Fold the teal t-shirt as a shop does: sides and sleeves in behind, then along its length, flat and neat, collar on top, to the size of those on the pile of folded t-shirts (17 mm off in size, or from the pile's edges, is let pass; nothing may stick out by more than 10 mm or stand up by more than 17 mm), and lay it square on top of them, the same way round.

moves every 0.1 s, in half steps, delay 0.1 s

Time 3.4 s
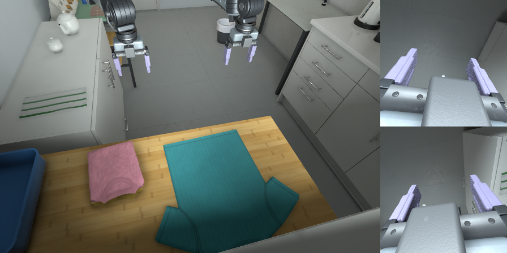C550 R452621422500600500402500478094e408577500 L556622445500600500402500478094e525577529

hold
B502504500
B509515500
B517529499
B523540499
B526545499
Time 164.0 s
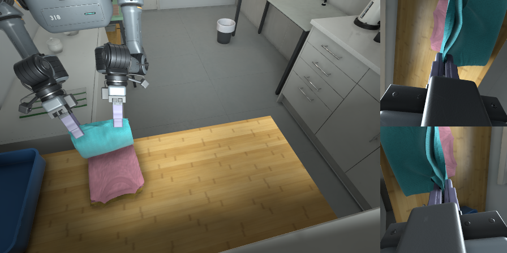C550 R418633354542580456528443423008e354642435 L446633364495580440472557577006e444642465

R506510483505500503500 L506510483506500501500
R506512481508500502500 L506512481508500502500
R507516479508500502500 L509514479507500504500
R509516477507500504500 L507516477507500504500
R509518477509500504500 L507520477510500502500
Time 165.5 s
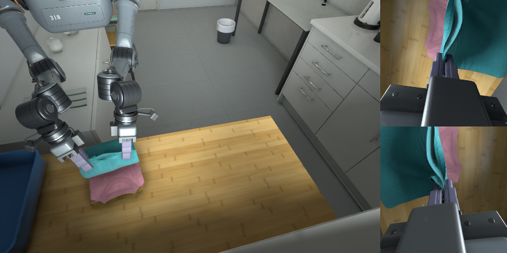C550 R425650335534591478532467411008e369625424 L452650345488591461468534589006e436623447

R506524483509500504500 L506522481509500504500
R505520485508500502500 L505520485507500504500
R505518487508500502500e510466482 L505518487508500502500
R502518490507500504500e508466481 L504520491508500502500
R502514490505500503500 L504516491505500503500
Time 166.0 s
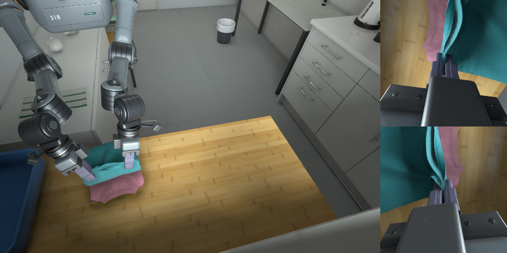C550 R426657331531594486533475409008e371616418 L453656340485594469467525591006e438615441

R502514492506502501500 L504514493505500503500
R502514492506502501500 L502512492506500501500
R503510495506500501500 L501510494506500501500
R501506496 L501506496
hold
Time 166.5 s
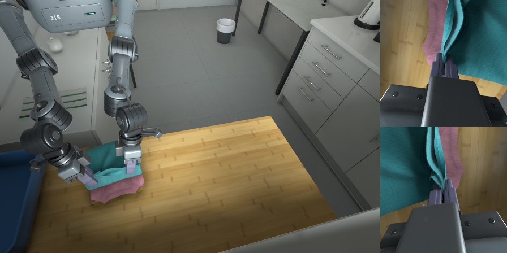C550 R427660328529595490533480408008e372609414 L454660338483595474467519592006e441608438

hold
hold
hold
hold
hold
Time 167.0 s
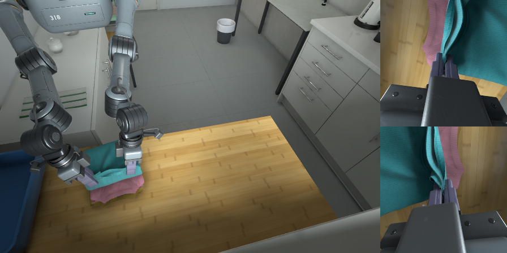C550 R427661328529595491533481408008e372608414 L454661338483595474467519592006e441607438

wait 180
R500500500500500502510 L500500500500500500509
R500500500500500502508
hold
hold
hold
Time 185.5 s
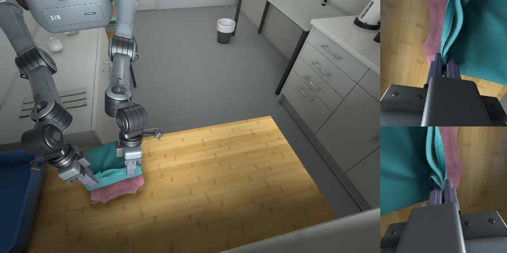C550 R427660328529595490533481408015e372608414 L454661338483595474467519592015e441608438

hold
hold
hold
R500500500500500500506 L500500500500500500506
hold
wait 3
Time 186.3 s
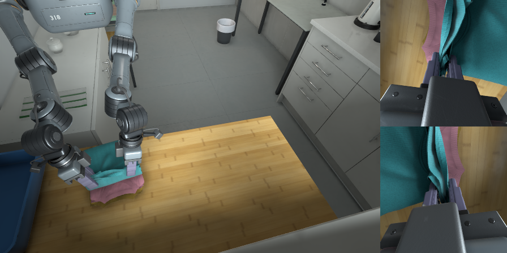C550 R427661328529595490533481408022e372608413 L454661338483595474467519592021e441607438

hold
R500500500500500498508 L500500500500500500508
R502500498498500498500 L502498498498500500500
R503498495496500499510 L503498495496500499510
R504498493494500499500 L502498492494500499500
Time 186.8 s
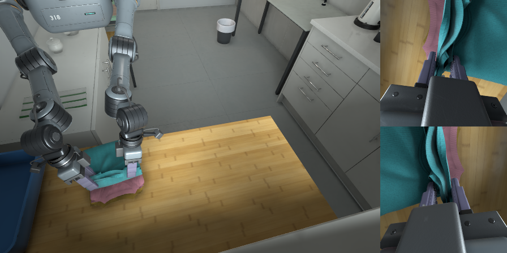C550 R427660328530595490533480408037e372608414 L454660338484595473467520592037e441608438

R502498490494500499510 L502498490495500497510
R502498492494500499500 L502498490493500496500
R502496490493500496510 L504496491492500498510
R504496491493500496500 L504496493492500498500
R504496491492500498508 L504496491493500496508
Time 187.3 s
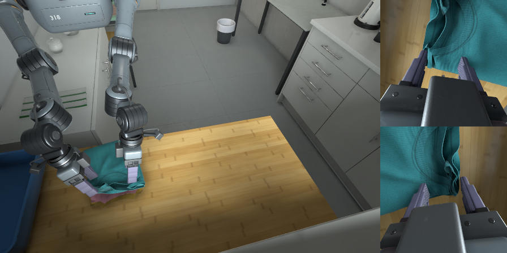C550 R428660325532594484533473409060e372610415 L455660335485593468467527591059e440609438

R504494491490500498500 L505496489493500496500
R504494491491500496500 L505494489491500496500
R504496491493500496500 L504494491492500498500
R502496490494500499500 L502496492494500499500
R502496490496500499500 L504496493
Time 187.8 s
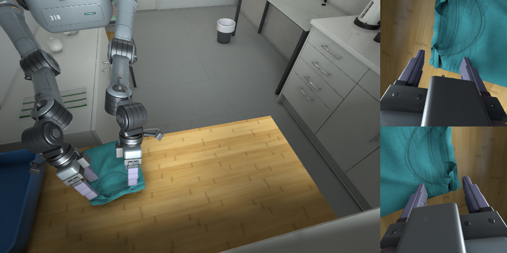C550 R429658323534591477532466412068e372612416 L456658332488591461468534589067e439611439

R502496492 L501498494496500499500
L501498496
hold
hold
hold
R500502500 L500502500502500500500
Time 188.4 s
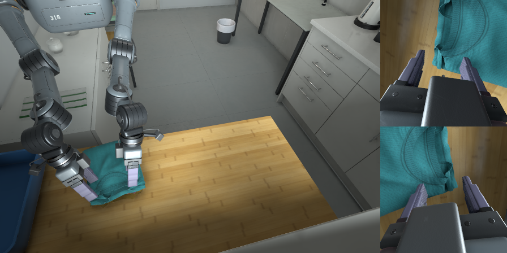C550 R429658322534591476532465412068e372611416 L457658331489590459469536588067e438611439

R500506502 L500506500
R500510502504500501500 L500508500504500501500
R500512502506500501500 L500512502506500501500
R500510498506500501500 L500512500506500501500
R500512500506500501500 L500514502506500501500
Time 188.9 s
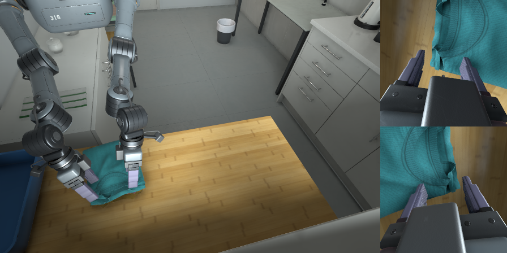C550 R429660322534592479532467411068e372610415 L456660331488592462468533589067e440609438

R500514502505500503500 L500512502505500503500
R500512502503500503500 L500512500503500503500
R500508500504500501500 L500510500504500501500
R500508502 L500508502
R499506504 L499504504502500500500
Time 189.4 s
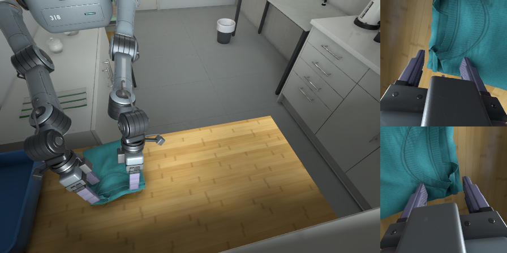C550 R429662322532593483532472410068e371605412 L456663332486593466468528590067e442606437

R499506506 L499506506
R498506508 L496506507
R498504510 L496504509
R497506514 L495504511
R497506512 L495504511
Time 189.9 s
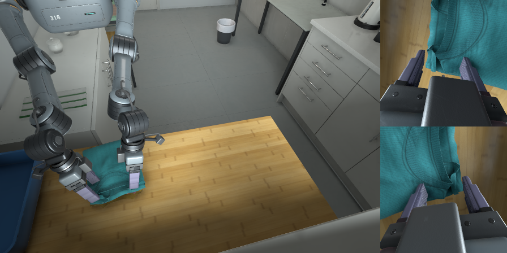C550 R429663323532593482533472410068e371607413 L456663333486593467468528590067e441607437

R498504510 L496504509
R498504510 L496504509
hold
hold
L498504502
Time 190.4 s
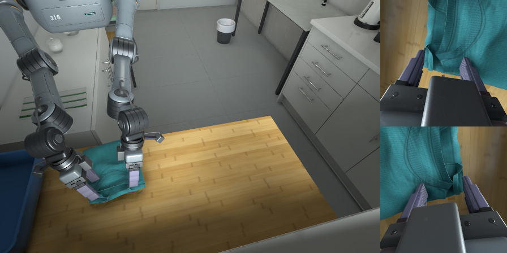C550 R428663324532593483532472410068e371610415 L456663334486593467468528591067e440610439

hold
hold
R500504502 L500504502
R500504498 L500504498
R501504496 L501502496498498500500
R503502497498500500500 L501502494
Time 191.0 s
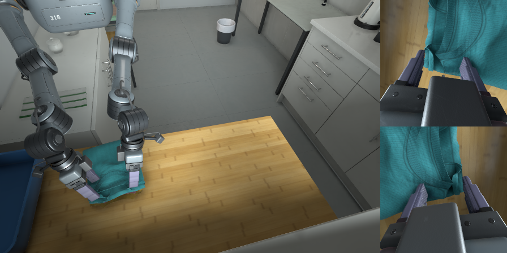C550 R428663324532593483533472410068e371609414 L456663334486593467468527591067e441609438

R503502495 L502502492496500499500
R504500491496500499500 L504500491
R503500488 L505500489496500499500
R505500489497500497500 L505500487494500499500
R505500489495500497500 L505500489494500499500
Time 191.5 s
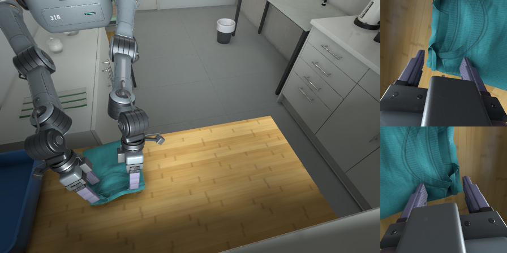C550 R429663322532593481532471410068e371607413 L457663332487593465467530590068e441607437

R505500489494500499500 L505500489495500497500
R504500491494500499500 L506500489
R502500490494500499500 L506500489494500499500
R502502490 L506500489494500499500
R502500492497500497500 L504502491
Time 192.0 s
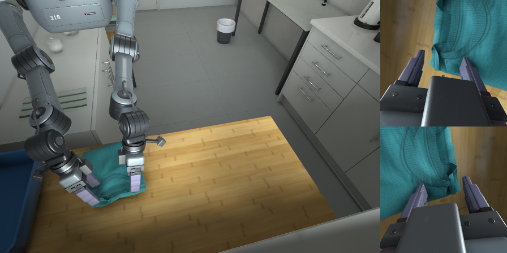C550 R430662320533592478532467411068e371606412 L458662329488591461468534589068e442606437

R502500492495500497500 L504500491496500499500
R503502495 L504500493
L500502498496500499500
hold
R500502498498500500500 L500504498
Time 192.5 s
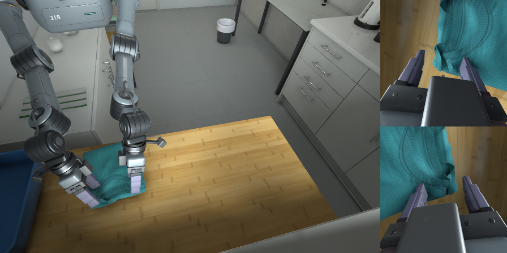C550 R430662318534591476532465412068e371605412 L458662328488591459468536588067e443605437

hold
hold
L500502500
hold
hold
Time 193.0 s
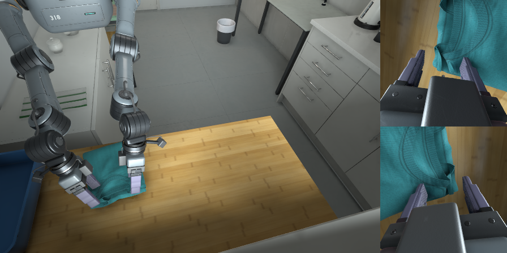C550 R430662318534591476532465412068e371605412 L458662328489591459468536588067e443605437

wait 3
R500502502 L500504502500500500500
R499504504500500500500 L499504504502500500500
R499504506502500500500 L499504506
R496504507504500501500 L499506506502500500500
R496506509 L496506509504500501500
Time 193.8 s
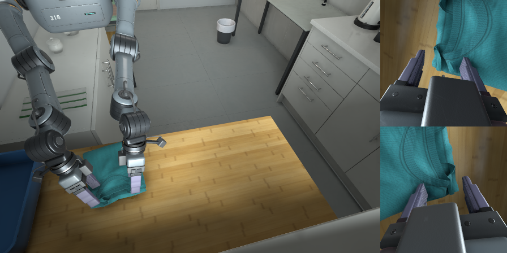C550 R430662319534591477532465412068e371606412 L458662328488591460468535588067e443605437

R497506512504500501500 L495506511504500501500e497496497
R497506514503500503500 L493506513506500501500
R495506513505500503500 L493506513506500501500
R495506515506500501500 L495506515505500503500
R494506517506500501500 L493506515505500503500
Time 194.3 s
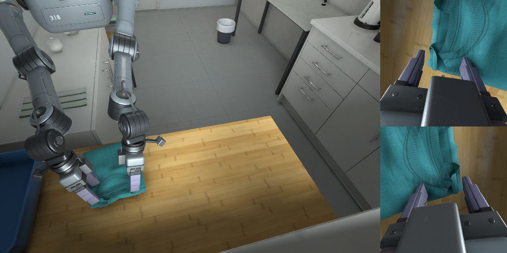C550 R429663321533592480532469411068e371607412 L458663330488592464468531589067e442605436

R494506519506500501500 L492506517506500501500
R494504517505500503500 L493504515506500501500
R494506517505500503500e505498503 L493506515505500503500
R497506516506500501500e505498503 L495504513505500503500
R497504514 L495504513
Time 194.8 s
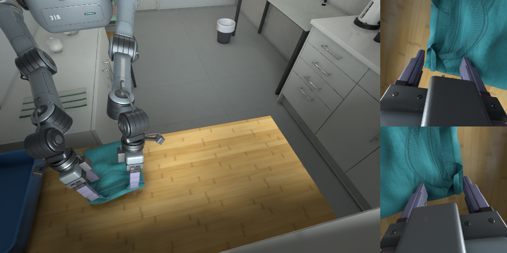C550 R428663325531594484533474409068e372609414 L456663333486594468467526591067e441606437

R495504513504500501500 L493504513504500501500
R495506513503500503500 L493506513504500501500
R498504510503500503500 L496504509504500501500
R498504510504500501500 L496504509504502501500
R496504509 L496504509
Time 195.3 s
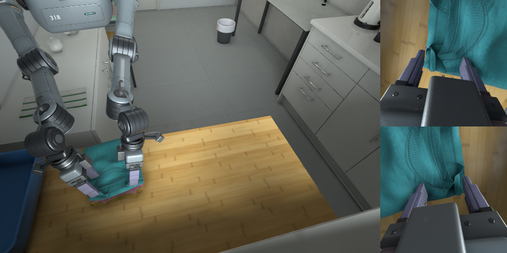C550 R427663327530595488533478408068e372610415 L455663336485595471467522592067e441607437

R497504505502500500500 L497504505502500500500
hold
R500502502 L500502502
hold
hold
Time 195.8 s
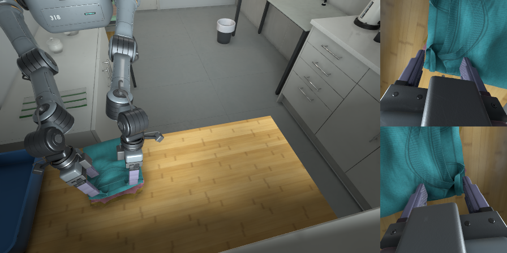C550 R427664328530595489533479408068e372610415 L455664337484595473467521592067e441607437

hold
R499502506 L497502505
R498502508 L496502507
R498502510 L496504509
R495502511 L495502511
R496504509 L495502511
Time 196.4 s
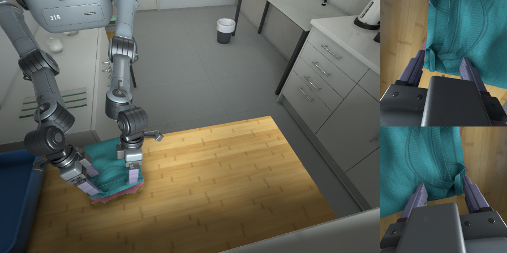C550 R426663329530595489533479408068e372611416 L454664338484595473467521592067e440609438

R496502507 L496502509
R499498506 L499498504
R499496504 L500496502
R500492502 L500492502
R500488500 L500488500
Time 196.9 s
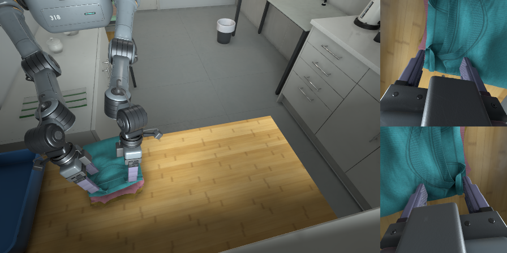C550 R426663331530595489533479408068e372614417 L454663339484595473467521592067e439611439

R500486498 L502486498
R500486498500500500490 L502486498500500500490
R498486500 L502486502
R497488503500500500480 L499488504500500500480
R498492502500502500500 L501492504500496500500
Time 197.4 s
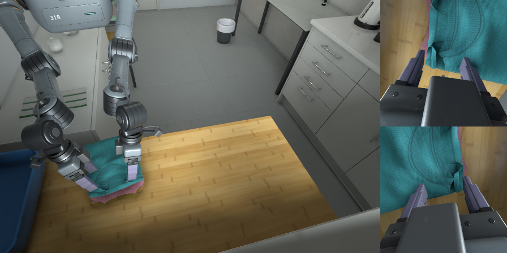C550 R426659331530595489533479408068e372613417 L454659339484595473467521592067e439611439

R496494499500506502483 L503492503500492498477
R495494495499512504500 L508494502501488496500
R496494491499516504494 L508496500501486496494
R496496491499516504500 L508498502503486497500
R495500495499514504500 L506498501503486497500
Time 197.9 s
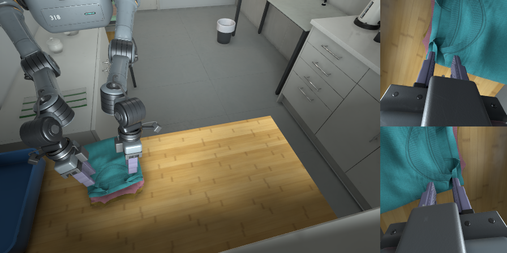C550 R425657330527595486526479406032e371613417 L455658340489595472460521589031e439612440

R497500497499512504500 L504500501500488498500
R497500497499510504500 L503502503500490498500
hold
hold
hold
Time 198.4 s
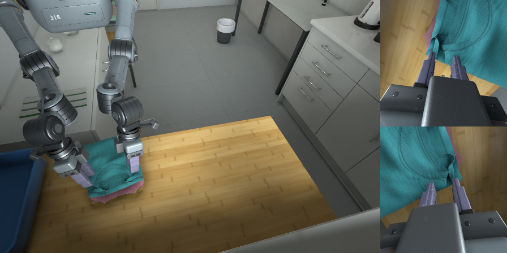C550 R424657329522596483517479404032e371612416 L456658341493596472452521585031e439612440

R500504498500500498500 L500504500502498500500
R503506495500502498497 L502508500502496502500
R503508495 L500510500502496502500
R503508495502500498500 L500512502502496502497
R503512497502500498500 L500514502502496502500
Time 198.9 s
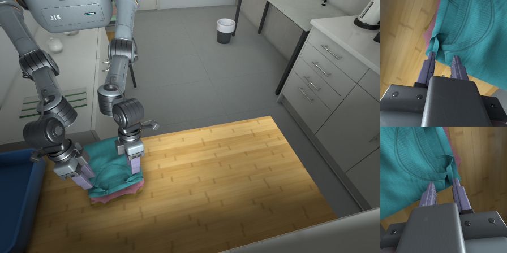C550 R424659328523596483516480403032e372611416 L457659341493596473449519584031e439611439

R503510497502502498500 L500516502503496505500
R502514498504502499500 L500514502503496505496
R500514500506500501500 L500512502505496503500
R498516502506500501500 L500512502505498503500
R500512502506500501497 L500510502505498503500
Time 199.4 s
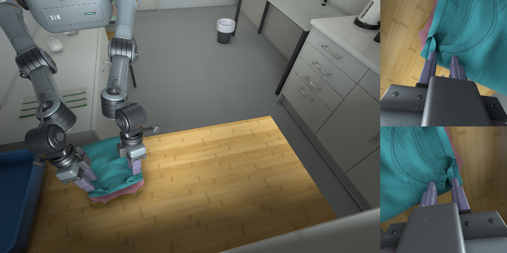C550 R425663327523597487515484403029e372608414 L456663341490597477446514583027e440610439

R499510504506500501500 L499510504505498503500
R499508504506500501500 L499508504503500503500
R497508503 L499506504503500503497
R497506503502500500500 L499504504
R497506505 L499504504502500500500
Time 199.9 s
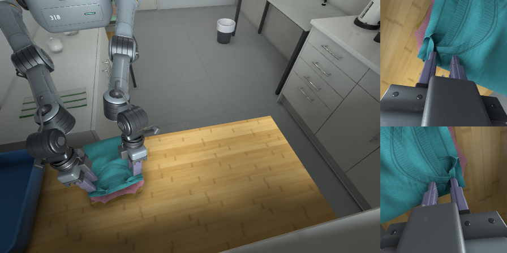C550 R424665328522597492515488402026e372605412 L456665342488597480445510583027e441607438

R499504506502500500500
L499502504
hold
hold
L500502500500500500503
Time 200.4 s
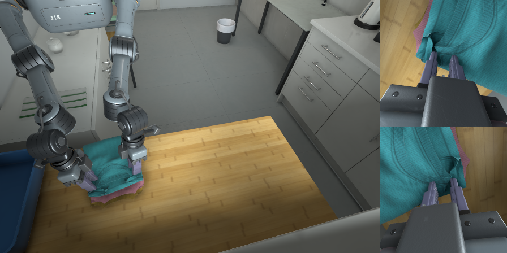C550 R424665329522597493515489402026e372605412 L456665343488597481445509583024e441608438

hold
hold
hold
hold
hold
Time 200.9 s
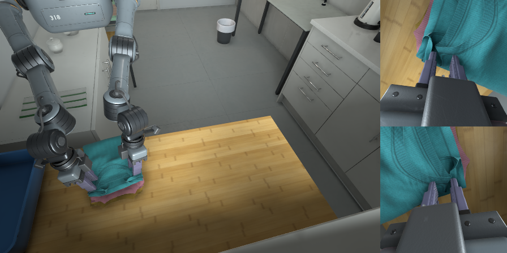C550 R424665329522597493515489402026e372605412 L456665342488597481445509583027e441607438

R498504502504500501492 L499504504502500502490
R500504502506500499500 L499504504503500503500
R499502504506500499500 L497504503505500503500
R499502506506500501500 L497504505505500503500
R499502506504500501492 L497502505503500503500
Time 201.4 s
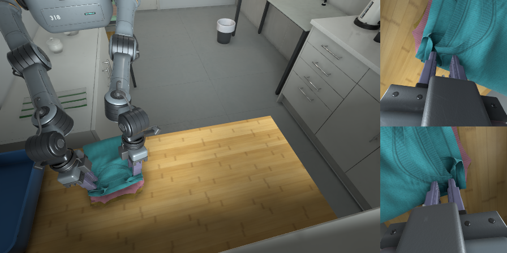C550 R424666329522598497515493401018e371602410 L456666343486598484444506583021e442605437

R499502504504500501500 L499502504502500502493
R499504506504500501500 L499502504502500500500
R499502504502500500503 L497502503
R501502506
L497504505
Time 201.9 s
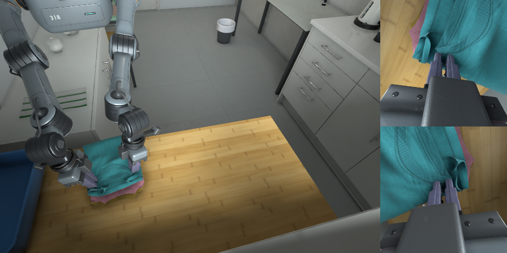C550 R424666330521598499515496401010e371599409 L455666344485598485444504583010e442605436

R499502504
L498502502500500500503
hold
L500502502
hold
hold
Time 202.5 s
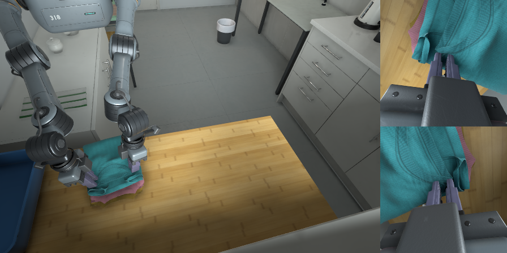C550 R424666330521598499515496401013e371601409 L455666344485598485444504583010e442605437

L498502502500500502497
hold
hold
hold
L500502502
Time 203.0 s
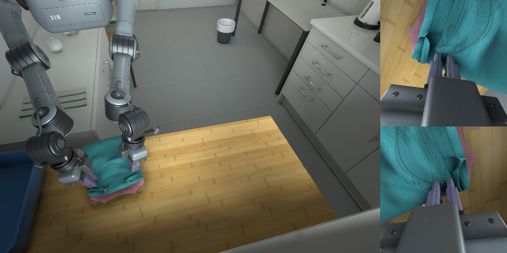C550 R424666330521598499515496401013e371601409 L455666344484598485444504583010e442606437

R500502502502500500494 L500502502500500500497
R500504502
R500504502500500500493 L500502502500500500495
R499504504
R499504506500500500495 L499502504
